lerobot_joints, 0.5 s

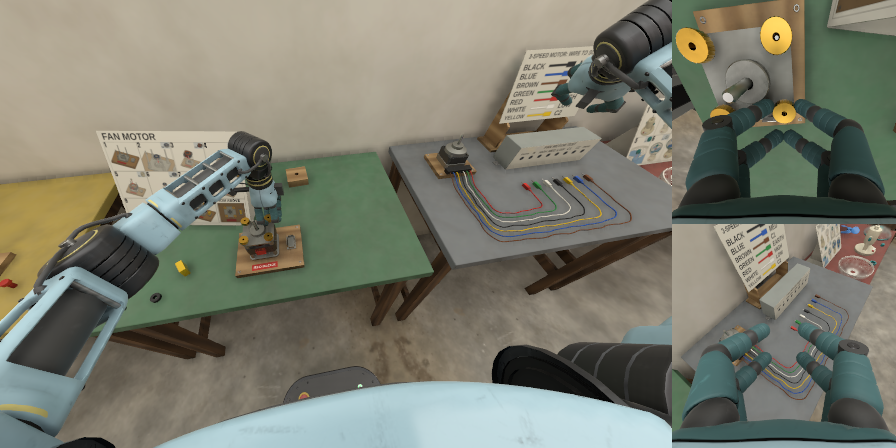R joints 102 82 -81 96 -136 86 -29, 523 -609 1240, 47 -67 -57, -82 -58 0, 28, tips 18 -22 131, 19 22 131, -19 22 131, -19 -23 131. L joints 69 16 -69 64 -115 94 38, 566 98 939, -1 1 -100, 100 -10 -1, 19, tips 19 18 130, 19 -18 130, -19 -8 127, -19 7 127. Torso joints 752. Base. Camera 128 -13 1445, 60 -10 -79, -17 -99 0
{"right_j1.pos": 101.5, "right_j2.pos": 82.2, "right_j3.pos": -80.5, "right_j4.pos": 95.8, "right_j5.pos": -136.5, "right_j6.pos": 85.8, "right_j7.pos": -28.6, "right_grip.pos": 25, "right_thumb_x.pos": 18.4, "right_thumb_y.pos": -22.1, "right_thumb_z.pos": 130.8, "right_index_x.pos": 18.6, "right_index_y.pos": 22.3, "right_index_z.pos": 131.2, "right_middle_x.pos": -18.6, "right_middle_y.pos": 22.2, "right_middle_z.pos": 130.6, "right_ring_x.pos": -18.6, "right_ring_y.pos": -22.6, "right_ring_z.pos": 130.8, "left_j1.pos": 69.0, "left_j2.pos": 16.1, "left_j3.pos": -69.3, "left_j4.pos": 64.2, "left_j5.pos": -114.7, "left_j6.pos": 94.3, "left_j7.pos": 38.1, "left_grip.pos": 17, "left_thumb_x.pos": 18.8, "left_thumb_y.pos": 17.7, "left_thumb_z.pos": 130.1, "left_index_x.pos": 18.6, "left_index_y.pos": -17.6, "left_index_z.pos": 130.1, "left_middle_x.pos": -18.6, "left_middle_y.pos": -7.5, "left_middle_z.pos": 126.9, "left_ring_x.pos": -18.6, "left_ring_y.pos": 7.2, "left_ring_z.pos": 126.7, "t1.pos": 752.5, "forward.pos": 0.0, "left.pos": 0.0, "turn_left.pos": 0.0}

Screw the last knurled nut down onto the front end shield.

{"right_j1.pos": 101.6, "right_j2.pos": 82.1, "right_j3.pos": -80.5, "right_j4.pos": 95.8, "right_j5.pos": -136.5, "right_j6.pos": 85.9, "right_j7.pos": -28.5, "right_grip.pos": 25, "right_thumb_x.pos": 18.3, "right_thumb_y.pos": -22.3, "right_thumb_z.pos": 130.9, "right_index_x.pos": 18.6, "right_index_y.pos": 22.2, "right_index_z.pos": 131.3, "right_middle_x.pos": -18.6, "right_middle_y.pos": 22.5, "right_middle_z.pos": 130.7, "right_ring_x.pos": -18.6, "right_ring_y.pos": -21.8, "right_ring_z.pos": 130.7, "left_j1.pos": 69.0, "left_j2.pos": 15.9, "left_j3.pos": -69.3, "left_j4.pos": 63.9, "left_j5.pos": -114.7, "left_j6.pos": 94.2, "left_j7.pos": 38.2, "left_grip.pos": 33, "left_thumb_x.pos": 18.8, "left_thumb_y.pos": 26.2, "left_thumb_z.pos": 131.2, "left_index_x.pos": 18.6, "left_index_y.pos": -26.2, "left_index_z.pos": 131.0, "left_middle_x.pos": -18.6, "left_middle_y.pos": -25.4, "left_middle_z.pos": 131.2, "left_ring_x.pos": -18.6, "left_ring_y.pos": 26.0, "left_ring_z.pos": 131.0, "t1.pos": 752.4, "forward.pos": 0.0, "left.pos": 0.0, "turn_left.pos": 0.0}
